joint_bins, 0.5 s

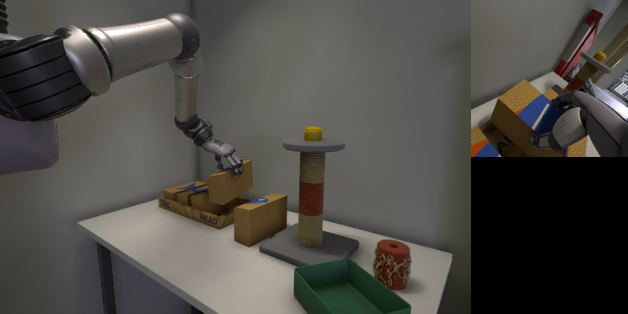R joints 115 0 36 81 94 74 -17, 577 -78 895, 34 -3 -94, 7 -100 6, 50, tips 13 9 105, 17 71 106, 4 72 105, -10 71 103. Torso joints 758. Base. Camera -92 -625 1090, 77 61 -17, 62 -79 -1

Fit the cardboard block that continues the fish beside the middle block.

111 117 128 103 133 135 130 108 129 133 126 128 124 127 128 126 128 128 128 128 128 128 128 128
